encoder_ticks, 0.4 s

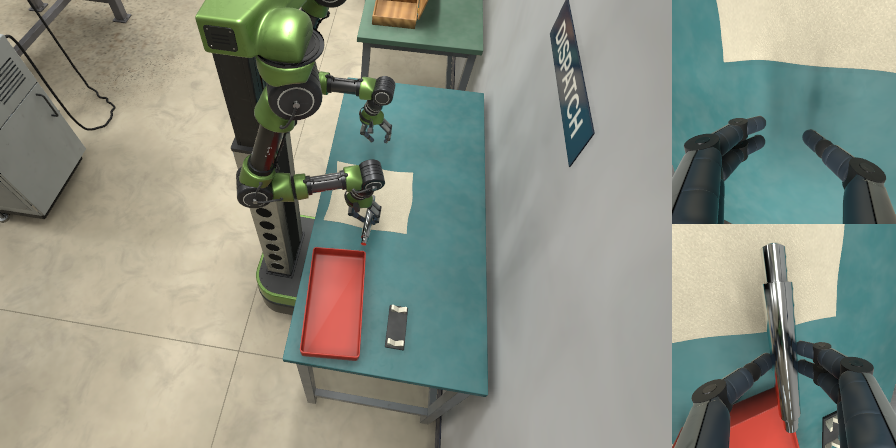R joints -20 -28 121 7 -113 21, 278 -155 937, 33 -1 -94, 94 1 33, 22, tips 0 -19 145, 12 20 146, -12 20 146. L joints -1 -32 124 0 -113 1, 261 218 937, 32 0 -95, -95 0 -32, 40, tips 0 29 146, 12 -28 147, -12 -28 147. Torso joints 795. Base. Camera 321 -957 2192, -10 52 -85, 98 20 0
1823,1733,3428,2127,758,2292,22,0,-19,145,12,20,146,-12,20,146,2037,1685,3455,2050,758,2059,40,0,29,146,12,-28,147,-12,-28,147,795,0,0,2048

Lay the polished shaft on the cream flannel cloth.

1541,1814,3353,2289,754,2614,7,0,4,134,12,2,140,-12,1,140,2038,1685,3455,2050,759,2059,40,0,29,146,12,-28,147,-12,-28,147,795,0,0,2048
